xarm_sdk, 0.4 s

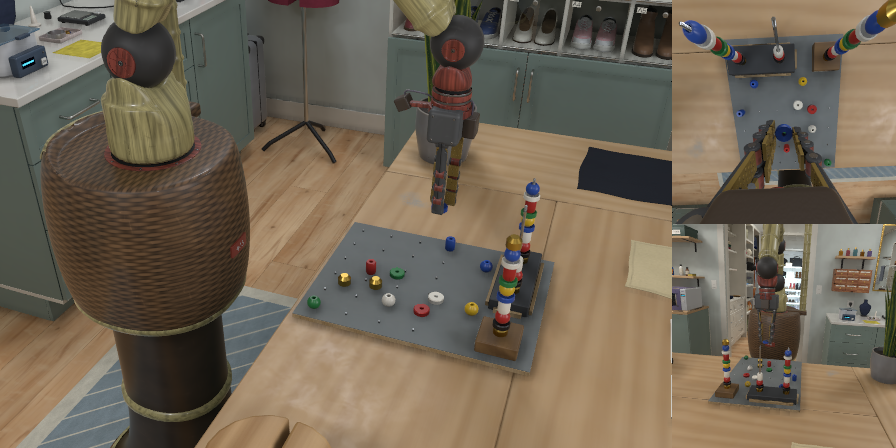R 589 40 202, -1 0 -100, -1 -100 0, 27. Base. Camera 800 -1042 833, -30 79 -53, 94 35 0
arm.set_servo_cartesian([588.8, 39.7, 202.4, 180.0, 0.7, -0.7])
arm.set_gripper_position(173)
base.move(0.0, 0.0, 0.0)

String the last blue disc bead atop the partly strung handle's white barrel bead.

arm.set_servo_cartesian([691.9, 42.4, 255.4, 180.0, 0.4, -0.7])
arm.set_gripper_position(114)
